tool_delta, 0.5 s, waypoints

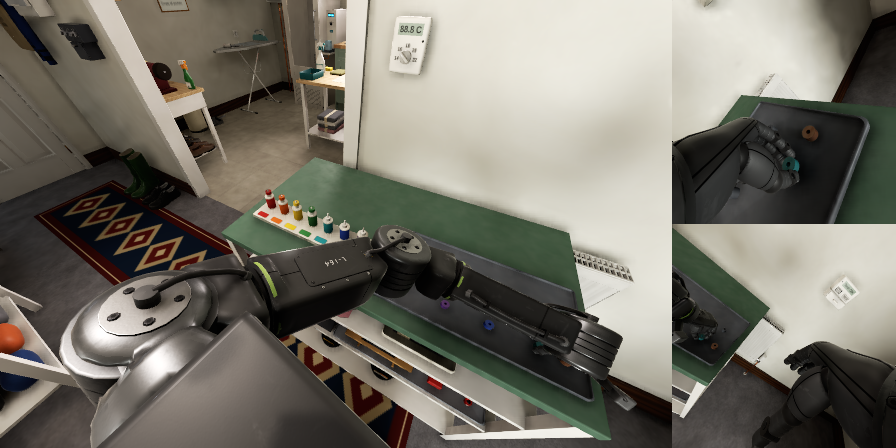R 533 277 -86, 0 100 0, 61 0 79, 81, tips 13 -10 103, 18 89 104, 3 90 105, -11 90 102, -24 88 86. L 447 537 150, 0 100 0, -83 0 -56, 13, tips 12 -27 105, 21 -52 106, 5 -53 106, -8 -34 54, -18 -33 48. Base. Head 38 46. Camera 560, 0 72 70, 100 0 0

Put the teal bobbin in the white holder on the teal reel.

R500500500500500500500 L480511410500500490487t502488497i499508498m500504498r500500496l501500497 B500501500 E499500
